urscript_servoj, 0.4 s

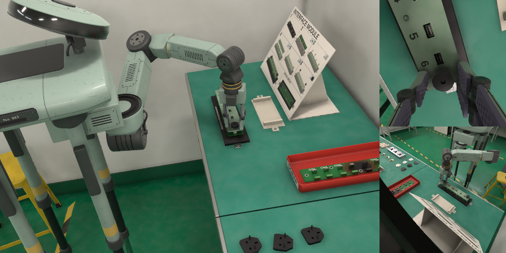R joints -74 109 75 124 66 91 -116, 594 50 72, 0 0 -100, 89 -45 0, 38. Torso joints 570. Base. Camera 253 -1074 939, 13 79 -59, 96 -24 -11
servoj([-1.3000, 1.9073, 1.3062, 2.1648, 1.1476, 1.5895, -2.0221])
rq_move(174)
set_torso([0.570])
set_base([0.000, 0.000, 0.0000])

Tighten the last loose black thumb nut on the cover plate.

servoj([-1.3165, 1.9699, 1.3321, 2.1633, 1.1127, 1.5325, -2.6871])
rq_move(211)
set_torso([0.568])
set_base([0.000, 0.000, 0.0001])
